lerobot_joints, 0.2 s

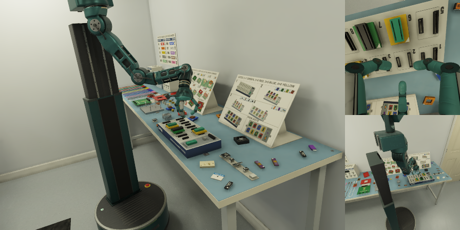R joints -44 26 73 -41 -104 -88, 436 249 101, -1 -1 -100, -55 83 -1, 53, tips 0 -35 140, 30 17 140, -30 18 140. Torso joints 833. Base. Camera 1358 -489 509, -77 55 -32, 60 79 -11
{"j1.pos": -44.2, "j2.pos": 26.0, "j3.pos": 72.7, "j4.pos": -40.9, "j5.pos": -104.2, "j6.pos": -88.1, "grip.pos": 36, "thumb_x.pos": 0.0, "thumb_y.pos": -34.8, "thumb_z.pos": 140.2, "index_x.pos": 30.3, "index_y.pos": 17.5, "index_z.pos": 140.3, "middle_x.pos": -30.5, "middle_y.pos": 17.6, "middle_z.pos": 140.2, "t1.pos": 832.9, "forward.pos": 0.0, "left.pos": 0.0, "turn_left.pos": 0.0}

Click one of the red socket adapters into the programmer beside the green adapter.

{"j1.pos": -52.3, "j2.pos": 25.4, "j3.pos": 74.1, "j4.pos": -40.6, "j5.pos": -103.2, "j6.pos": -90.4, "grip.pos": 36, "thumb_x.pos": 0.0, "thumb_y.pos": -35.0, "thumb_z.pos": 140.3, "index_x.pos": 30.3, "index_y.pos": 17.6, "index_z.pos": 140.4, "middle_x.pos": -30.7, "middle_y.pos": 17.9, "middle_z.pos": 140.3, "t1.pos": 832.9, "forward.pos": 0.0, "left.pos": 0.0, "turn_left.pos": 0.0}
